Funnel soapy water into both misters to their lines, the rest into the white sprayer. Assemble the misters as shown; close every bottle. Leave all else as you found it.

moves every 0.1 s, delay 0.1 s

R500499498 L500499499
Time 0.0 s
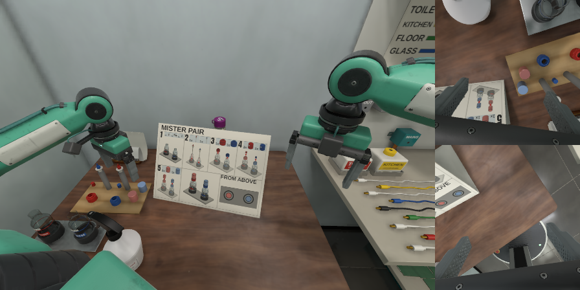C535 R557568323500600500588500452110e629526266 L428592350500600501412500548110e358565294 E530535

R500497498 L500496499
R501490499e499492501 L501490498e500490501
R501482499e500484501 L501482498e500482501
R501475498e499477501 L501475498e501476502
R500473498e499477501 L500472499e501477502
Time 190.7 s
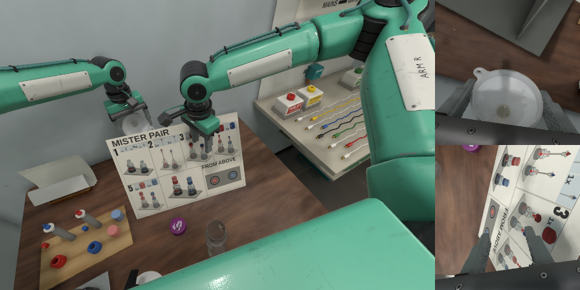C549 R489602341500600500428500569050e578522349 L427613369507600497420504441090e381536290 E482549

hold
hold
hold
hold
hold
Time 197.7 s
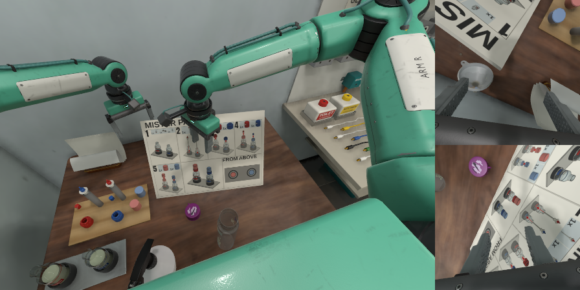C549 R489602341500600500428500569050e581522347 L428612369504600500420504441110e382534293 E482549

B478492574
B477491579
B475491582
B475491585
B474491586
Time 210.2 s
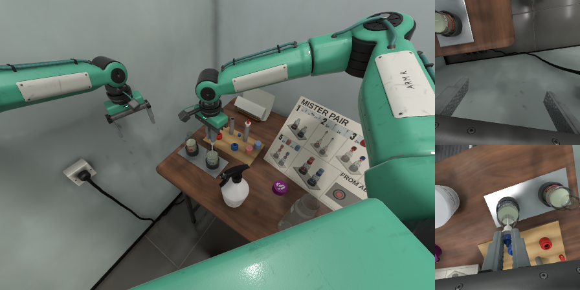C549 R496618361500600500428500569012e583532350 L428612369504600500420504441110e381534289 E482549

R500515499
R500515499e495505502
R500513499e494505502
R500507499
hold
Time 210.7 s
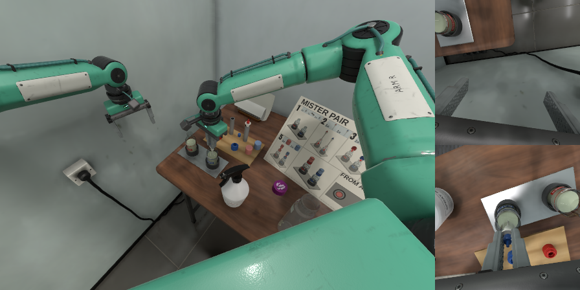C549 R495626361500600500428500569012e581535351 L428612369504600500420504441110e381534289 E482549

hold
hold
R500500499
hold
hold
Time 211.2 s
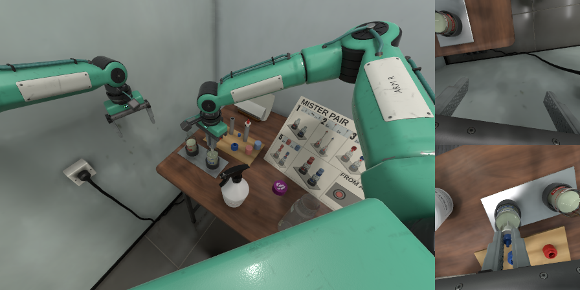C549 R495626361500600500428500569012e581536351 L428612369504600500420504441110e381534290 E482549

R501501499
hold
hold
hold
R500500500500500500516
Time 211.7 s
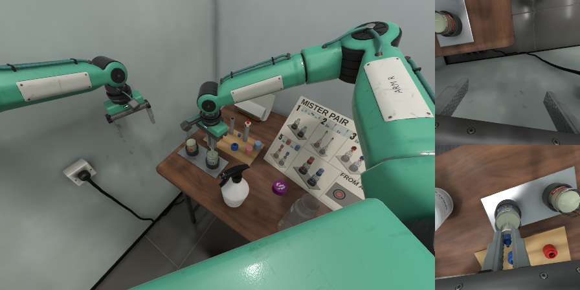C549 R495626362500600500428500569012e581536351 L428612369504600500420504441110e381534290 E482549

hold
R501500499
hold
R500494499
R500484499
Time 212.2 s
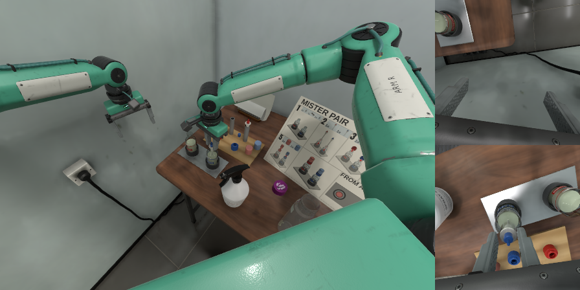C549 R496626361500600500428500569028e581536351 L428612369504600500420504441110e381534289 E482549

R501477500
R503476502
R509481508500500500514
R520489516e516495495
R529495525
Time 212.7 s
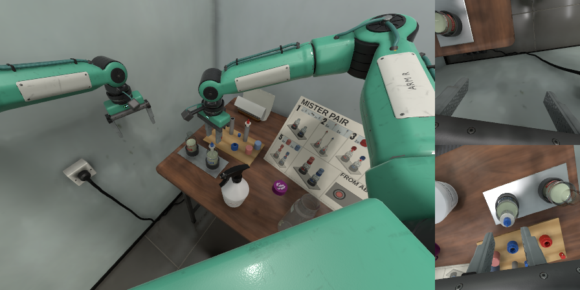C549 R498617364500600500428500569042e584532350 L428612369504600500420504441110e381534290 E482549

R534498529
R536501531
R537501531e521505493
R537501531e517505494
R536500531e514506495
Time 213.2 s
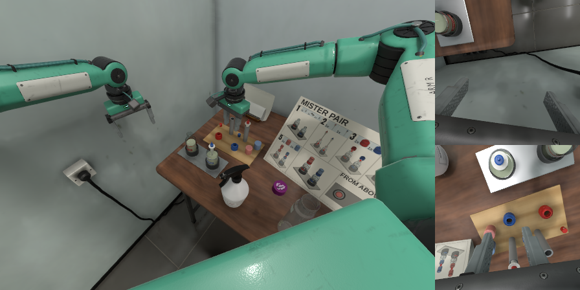C549 R516617380500600500428500569042e597534346 L428612369504600500420504441110e381534289 E482549

R536501531e513506495
R536500532e510505496
R529500524
R516500512
hold
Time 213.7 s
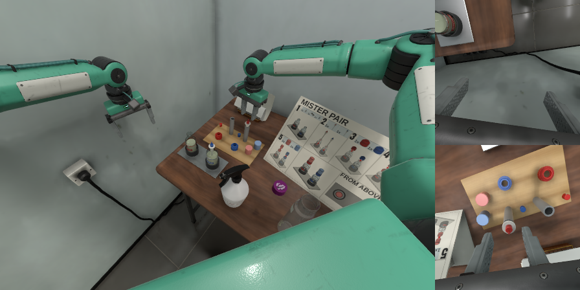C549 R532617396499600500428500569042e604536343 L428612369504600500420504441110e381534289 E482549

hold
hold
R499499499
hold
hold
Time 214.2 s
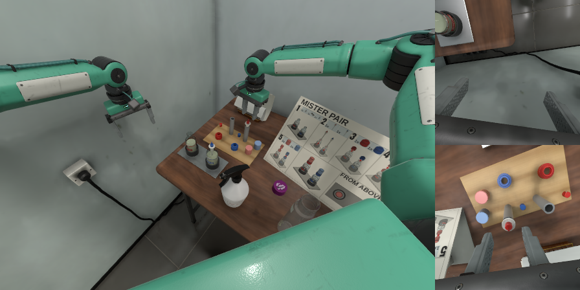C549 R533618396500600500428500569042e605536343 L428612369504600500420504441110e381534289 E482549

hold
R499511499
R499523500
R500526500
R500520500
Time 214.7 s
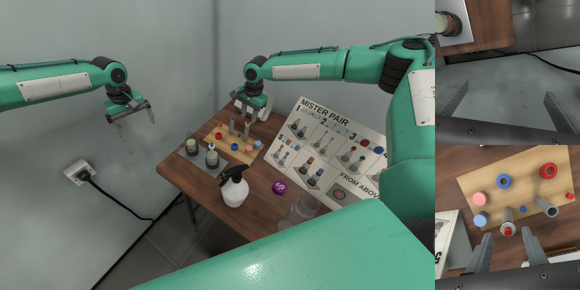C549 R532624397500600500428500569042e604539344 L428612369504600500420504441110e381534290 E482549

R500511499
R500504498
R499500499
R499499499
hold
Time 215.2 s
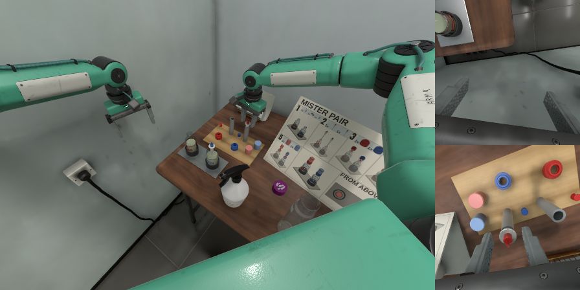C549 R532629397500600500428500569042e603542345 L428612369504600500420504441110e381534289 E482549

R500499499500500500496
hold
R500499499500500500496
hold
R499498498500500499496
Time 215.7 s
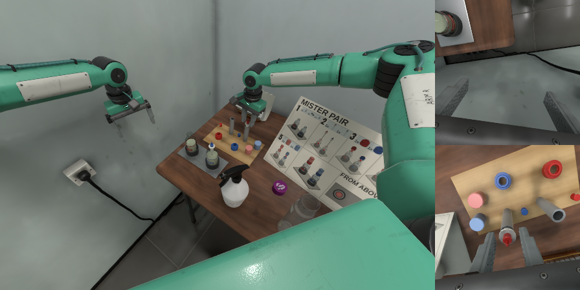C549 R533629397500600500428500569034e603542345 L428612369504600500420504441110e381534289 E482549

hold
R499499499500500500496
R500499499
R500499499500500500496
hold
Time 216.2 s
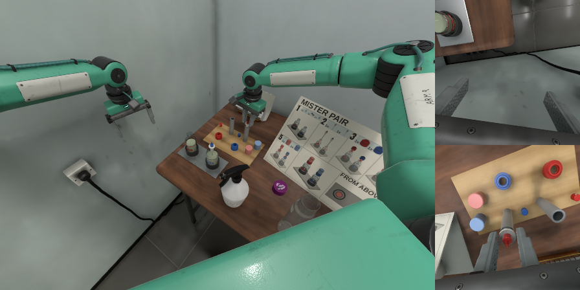C549 R532629397500600500428500570024e603542345 L428612369504600500420504441110e381534289 E482549

R500499499501500500496
Re496498502
R500495498500500500496
R499479499
R499462499
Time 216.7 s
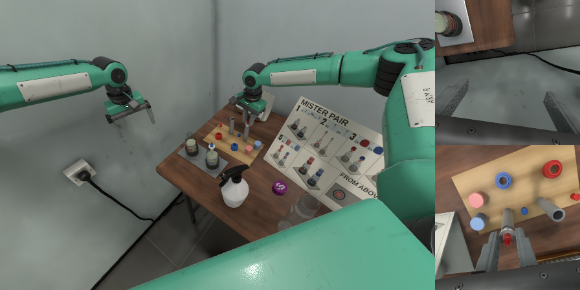C549 R533628397500600500428500569024e603541345 L428612369504600500420504441110e381534289 E482549

R499452499e502480496
R499453498
R496455498
R491460497
R478470493
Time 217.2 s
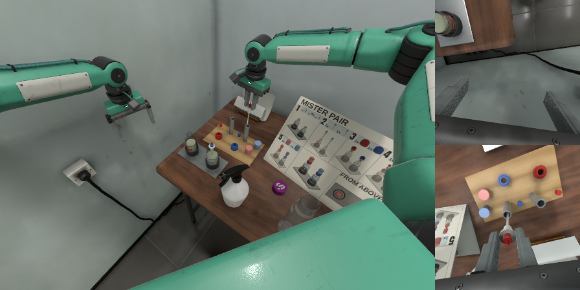C549 R531605397500600500428500569024e605532342 L428612369504600500420504441110e381534290 E482549

R465481489e476489509
R455489486e468490512
R451493485e465493513
R450494485e463496513
R451495485e462496511
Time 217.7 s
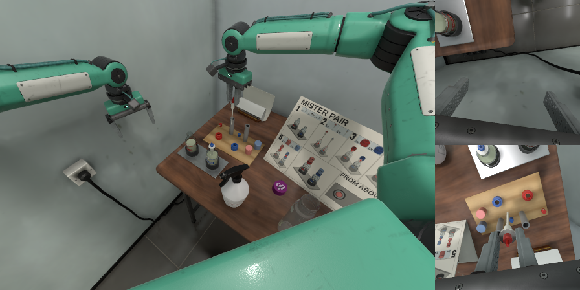C549 R512597390501600500428501569024e594527346 L428612369504600500420504441110e381534289 E482549

R452495485e461497510
R451494485e460498509
R451494485e458499508
R451495485e457499506
R451495485e457499504
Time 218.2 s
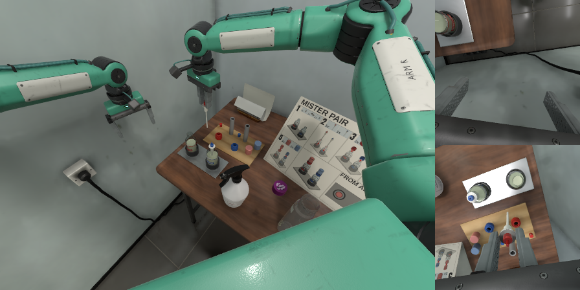C549 R487595383501600500428501569024e574524350 L428612369504600500420504441110e381534289 E482549

R454494486e459500502
R471496490e473502501
R490498496e489501500
R501499499500500501500e498503501
Re499503501
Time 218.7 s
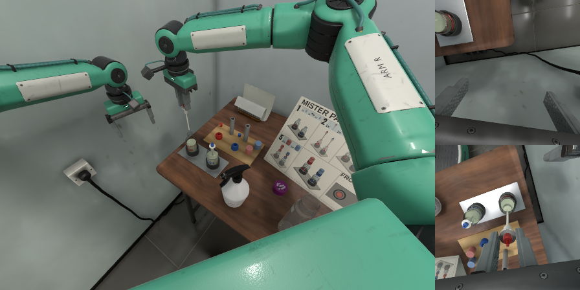C549 R472593378501600500428501569024e559523351 L428612369504600500420504441110e381534289 E482549

hold
hold
hold
hold
R501498499
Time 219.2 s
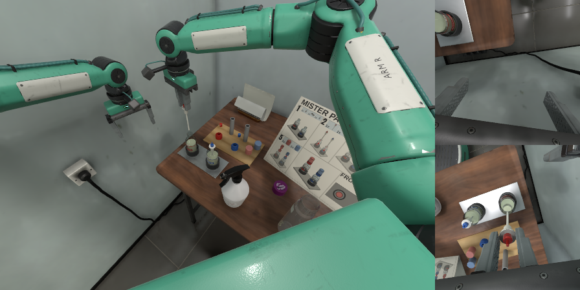C549 R472593378500600500428500569024e560523351 L428612369504600500420504441110e381534289 E482549

hold
hold
hold
hold
hold
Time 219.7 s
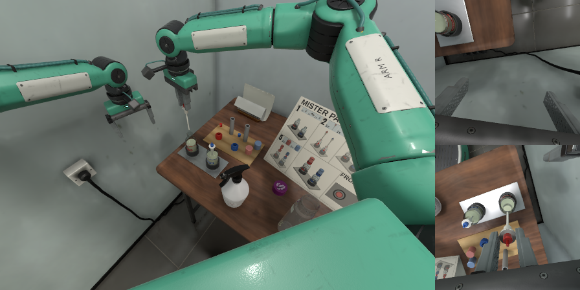C549 R472593378500600500428500569024e560523351 L428612369504600500420504441110e381534289 E482549

R501514499
R502529499
R502538499e495520505
R501538500e494519504
R500536499e492520504
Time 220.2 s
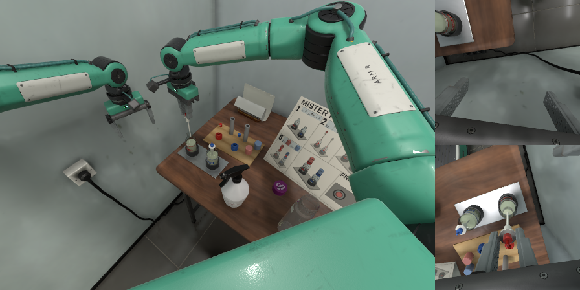C549 R472605378500600500428501569024e559528352 L428613369504600500420504441110e381534289 E482549

R501533498e494518503
R500526498e495515502
R500520498
R501516499
R501514499
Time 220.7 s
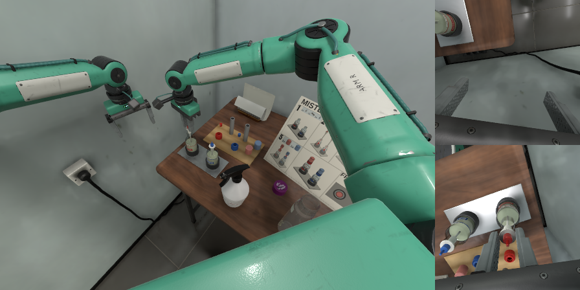C549 R472620378500600500428500569024e557535353 L428612369504600500420504441110e381534289 E482549

R501514499
R500513499
R500508499
hold
hold
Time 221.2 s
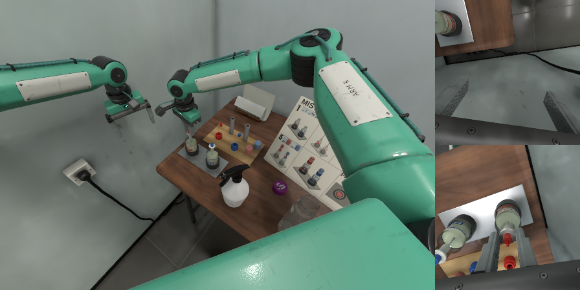C549 R472626378500600500428500569024e556540354 L428612369504600500420504441110e381534289 E482549

hold
hold
hold
hold
hold
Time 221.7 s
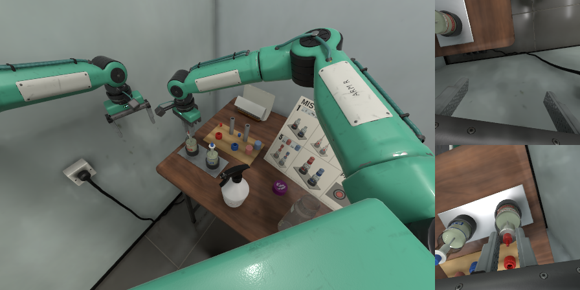C549 R472626378500600500428500569024e556540354 L428612369504600500420504441110e381534289 E482549

R501499499500500500516
hold
hold
R500499499
R500496499
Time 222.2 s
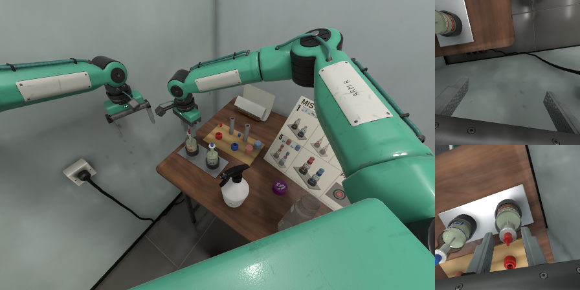C549 R472626378500600500428500569040e556540354 L428612369504600500420504441110e381534289 E482549

R500486499
R502478499
R505476500e503488499
R513480500500501500516e509489499
R528489501500503500500e522493499
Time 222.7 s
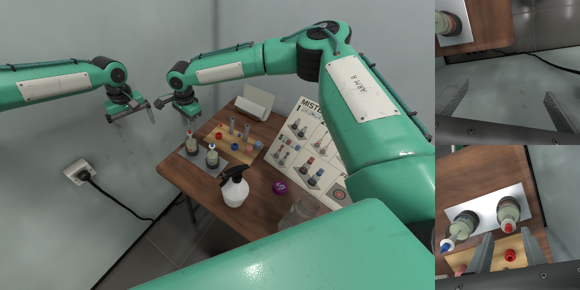C549 R473618378500600500428500569040e558536353 L428612369504600500420504441110e381534289 E482549

R542498503500505500500e535497498
R552504504500506500500e543500496
R556506504500506500500e545502494
R557507504500506500500e545503492
R554506504500505500500e543504490
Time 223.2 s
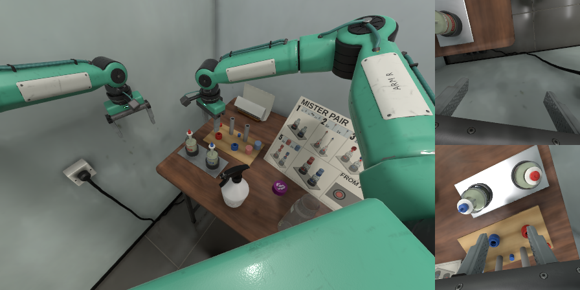C549 R497619381500600500435500576056e577533351 L428612369504600500420504441110e381534289 E482549

R553509503500505499500e540506489
R546515503500505499500e533509490
R531528502e517515496
R516542500500502500500e502520502
R505550499e491523506
